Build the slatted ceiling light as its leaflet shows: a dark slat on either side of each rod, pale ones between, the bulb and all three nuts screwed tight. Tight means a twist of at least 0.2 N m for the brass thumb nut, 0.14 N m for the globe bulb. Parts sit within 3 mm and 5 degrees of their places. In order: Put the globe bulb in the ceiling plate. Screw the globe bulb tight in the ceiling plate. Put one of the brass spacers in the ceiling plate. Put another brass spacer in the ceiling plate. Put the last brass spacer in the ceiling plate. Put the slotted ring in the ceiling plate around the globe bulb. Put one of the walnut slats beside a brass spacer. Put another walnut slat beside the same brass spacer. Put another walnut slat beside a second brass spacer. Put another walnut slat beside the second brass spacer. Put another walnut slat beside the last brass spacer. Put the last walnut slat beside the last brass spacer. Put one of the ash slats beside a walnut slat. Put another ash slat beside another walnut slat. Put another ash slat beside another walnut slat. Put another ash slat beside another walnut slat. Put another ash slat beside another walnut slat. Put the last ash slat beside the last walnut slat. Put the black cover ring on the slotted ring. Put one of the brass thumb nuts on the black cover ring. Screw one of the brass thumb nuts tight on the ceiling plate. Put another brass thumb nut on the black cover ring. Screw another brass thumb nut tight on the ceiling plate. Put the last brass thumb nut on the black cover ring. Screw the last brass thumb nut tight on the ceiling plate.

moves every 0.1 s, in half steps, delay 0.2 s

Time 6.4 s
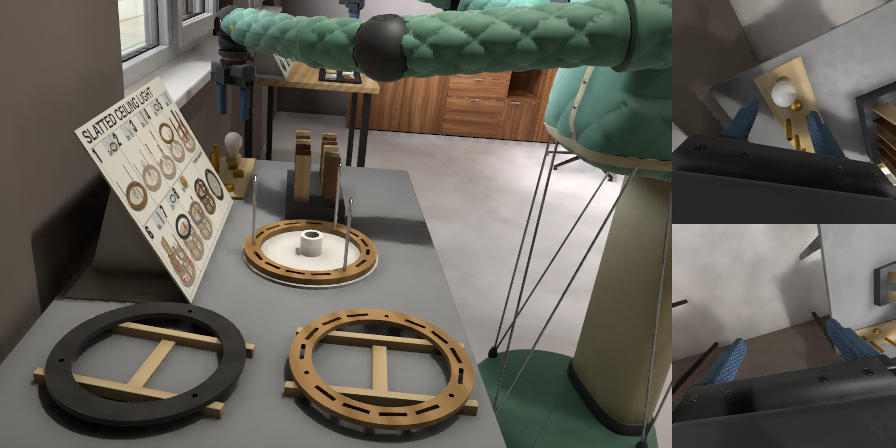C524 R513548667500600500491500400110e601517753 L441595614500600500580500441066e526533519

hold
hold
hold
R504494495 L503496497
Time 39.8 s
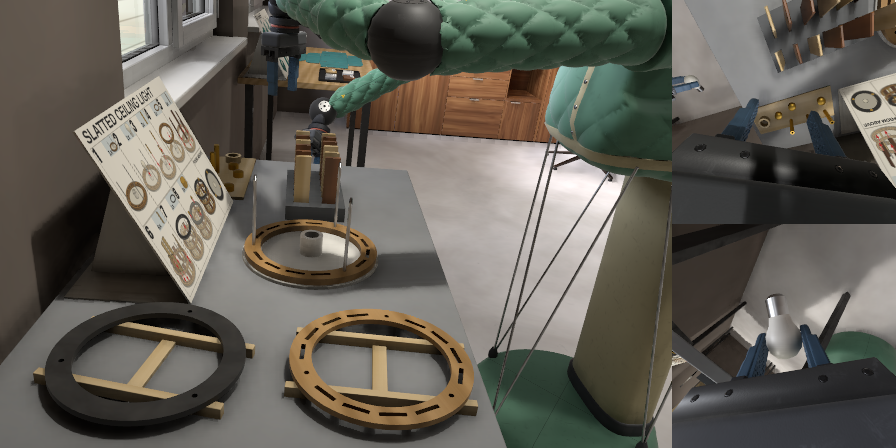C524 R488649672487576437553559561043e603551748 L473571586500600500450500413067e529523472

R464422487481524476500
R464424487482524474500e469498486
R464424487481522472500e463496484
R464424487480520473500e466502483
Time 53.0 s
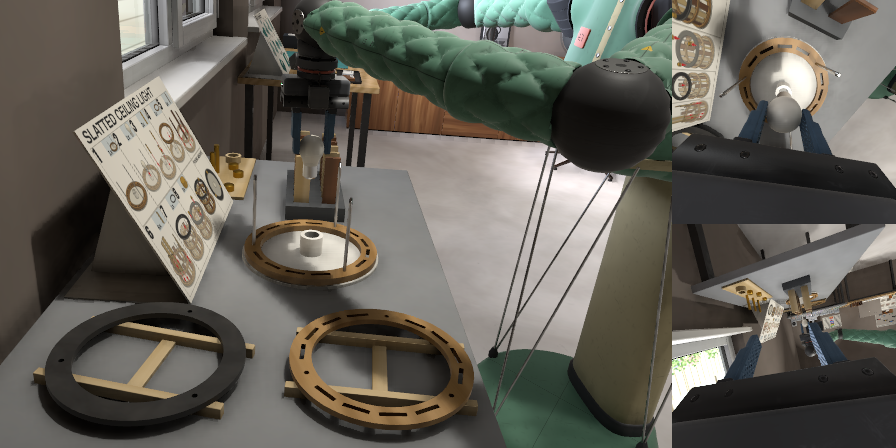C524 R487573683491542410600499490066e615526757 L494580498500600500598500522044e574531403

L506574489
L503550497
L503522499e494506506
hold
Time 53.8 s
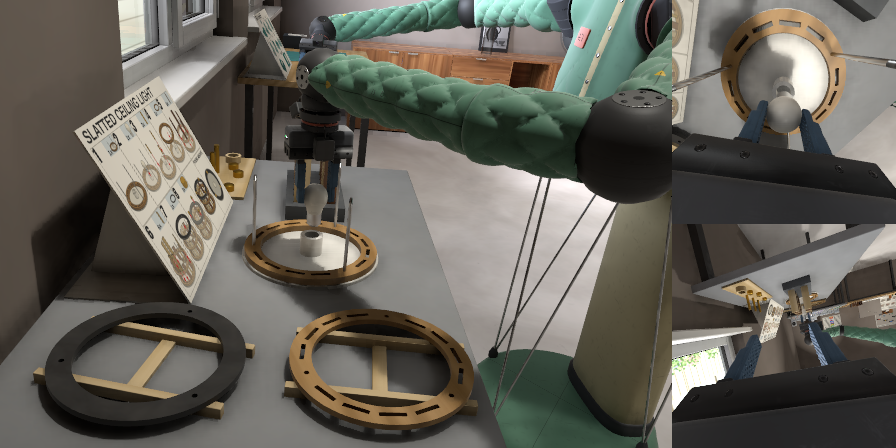C524 R487573683492542410600499490066e615526757 L496598493500600500596500527044e581539399

hold
L503504499
L500518500
L500524500
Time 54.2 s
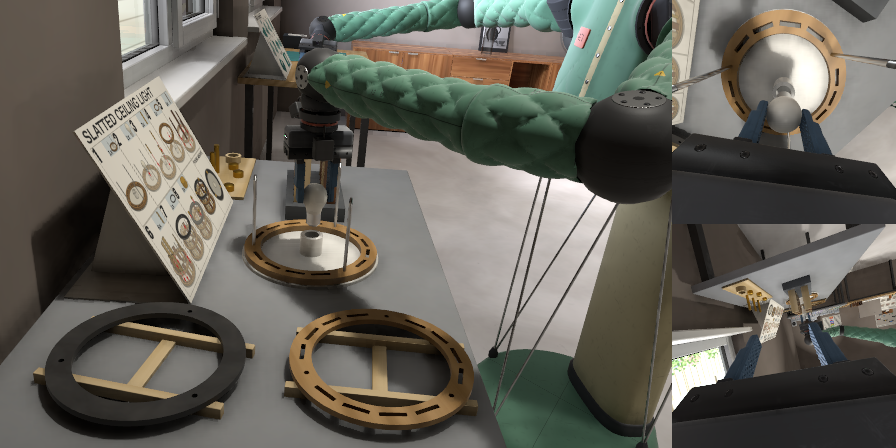C524 R487573683492542410600499490066e615527757 L496598493500600500596500527044e581539399

L501522498
L501516498
L503514499
L503512499
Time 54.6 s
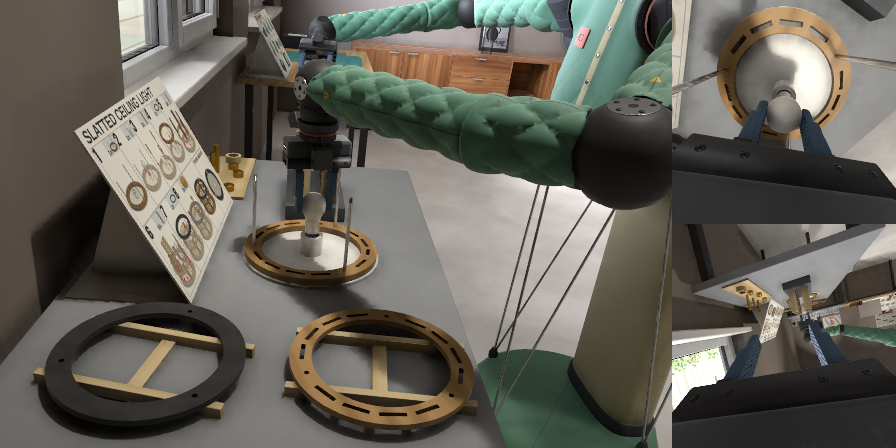C524 R487573683492542410600499490066e615527757 L496603493500600500596500527044e581541400

L503512499
L501510498500524500500
L503504499500568500500
L501500498500600500500e487488506
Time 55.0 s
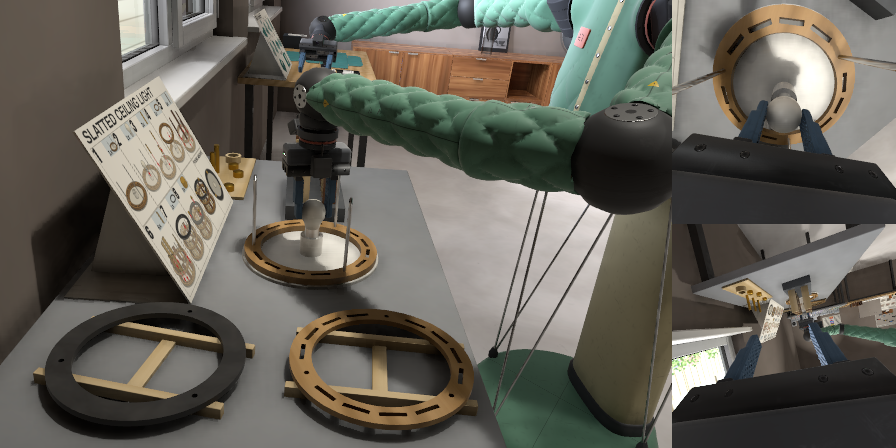C524 R487573683492542410600499490066e615527757 L496606493500600500597500526044e581542400

L501500498500610500500
L501500498502612501500
L501498498502612501500e490488505
L501498498500610500500
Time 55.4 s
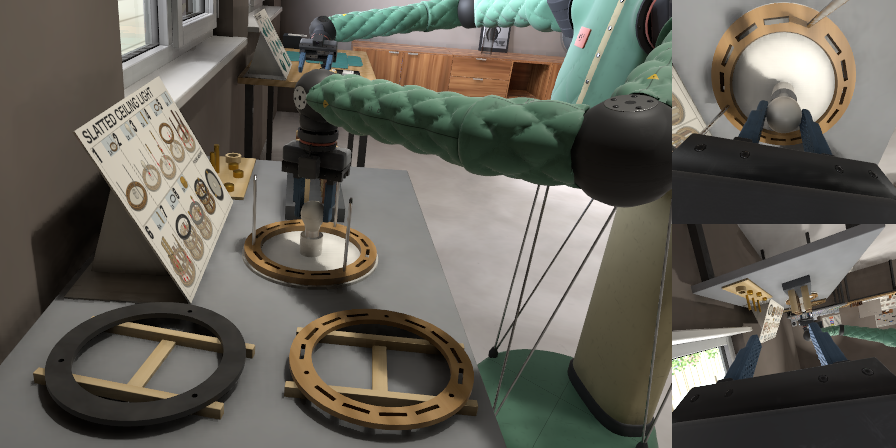C524 R487573683492542410600499490066e615527757 L496606493500600500590500457043e580540400

L501498498500612500500
L501498498500612500500e487486506
L501498498500612500500
L501498498500612500500
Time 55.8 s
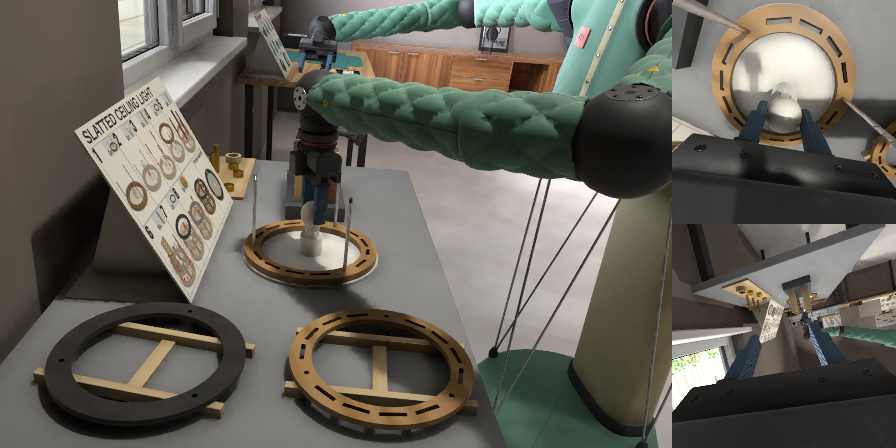C524 R487573683492542410600499490066e615527757 L496607493500600500532500405043e580537400

L501498498502614501500e489492507
L501498498502614501500
L501498498500612500500
L501498498500612500500e486490510
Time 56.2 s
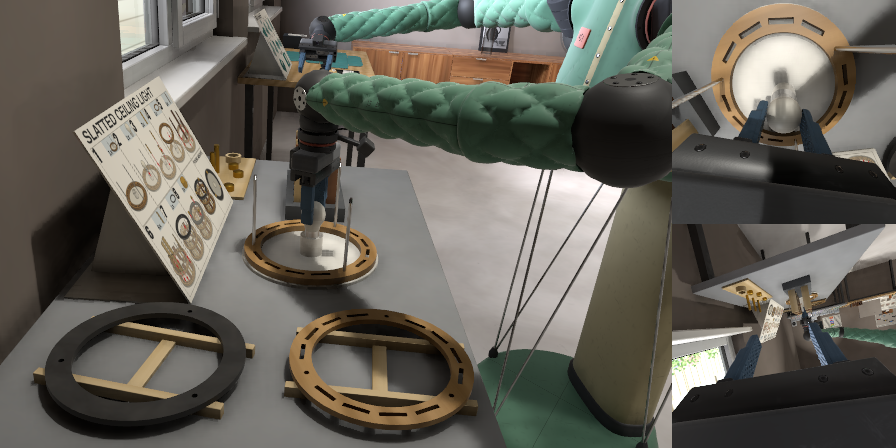C524 R487573683492542410600499490066e615527757 L496607493500600500453500412044e579534399

L501498498502612501500
L501498498502612501500
L501498498500612500500e486488508
L501498498500612500500
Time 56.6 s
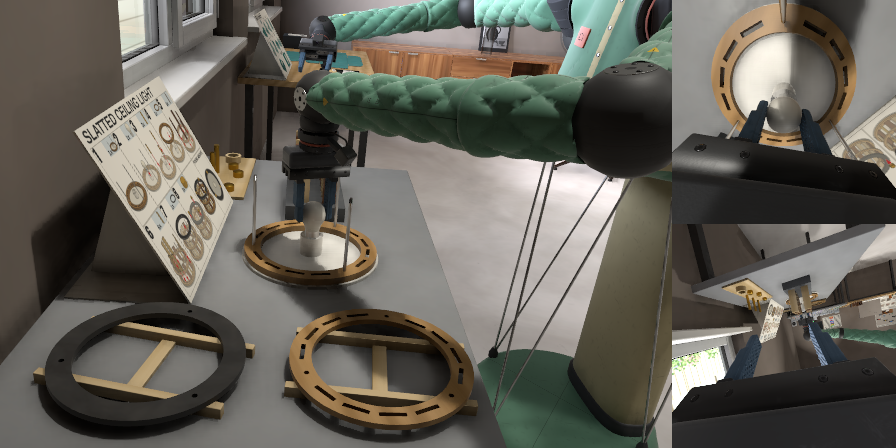C524 R487573683492542410600499490066e615526757 L496607493500600500404500473043e578532399

L501498498500612500500
L501498498500614500500
L501498498500612500500e486490510
L501498498500612500500
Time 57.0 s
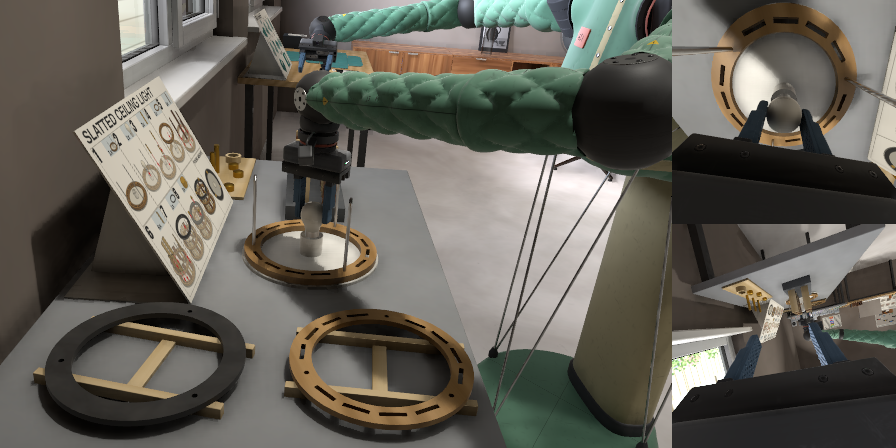C524 R487573683492542410600499490066e615527757 L496607493500600500414500551043e578529399

L501496498500612500500
L501496498500612500500e486490510
L501496498500612500500
L501496498500612500500
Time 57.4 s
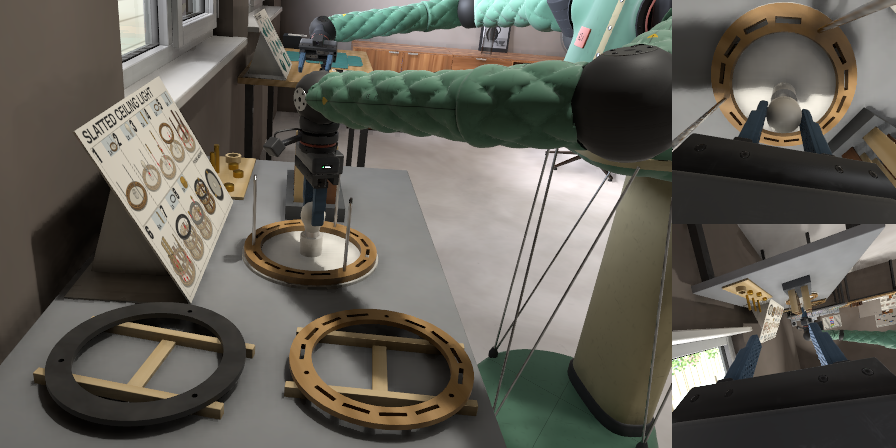C524 R487573683492542410600499490066e615527757 L496607493500600500477500597043e577527399

L501496498500612500500e488496509
L501496498500590500500
L501496498500544500500
hold
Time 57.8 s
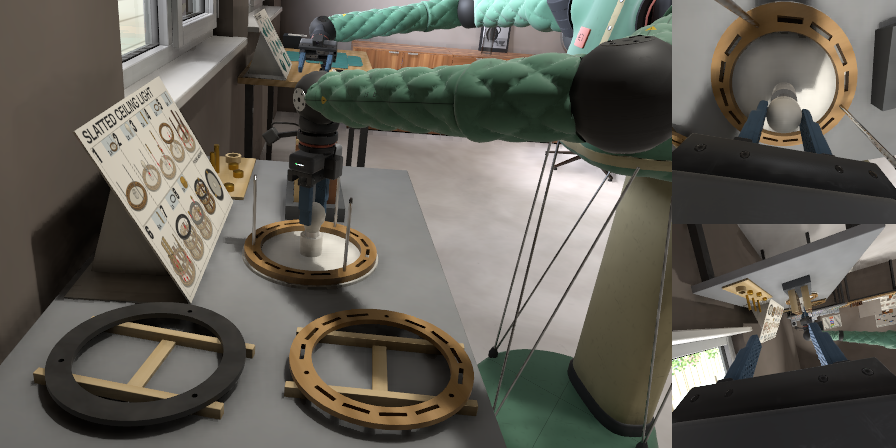C524 R487573683492542410600499490066e615527757 L496607493500600500553500585043e577525400

hold
L501496498502500501512
hold
hold
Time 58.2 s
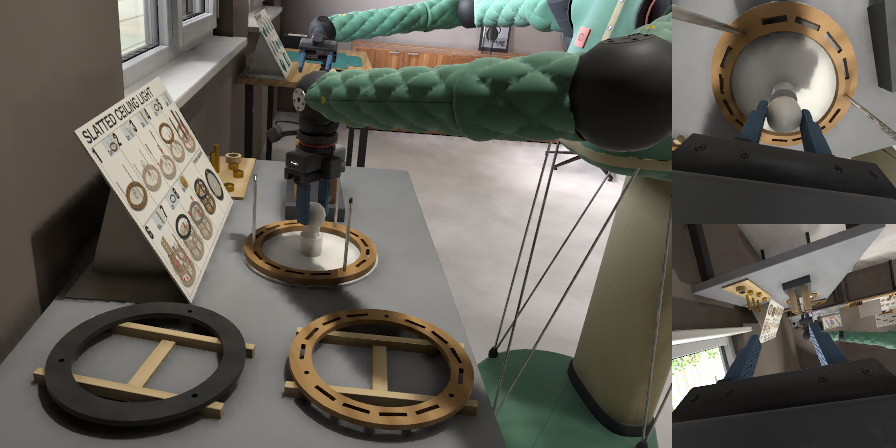C524 R487573683492542410600499490066e615526757 L496607493501600500563500578043e576525400

hold
L503498499500492500500
L503498499500454500500e491502507
L503498499499412502500
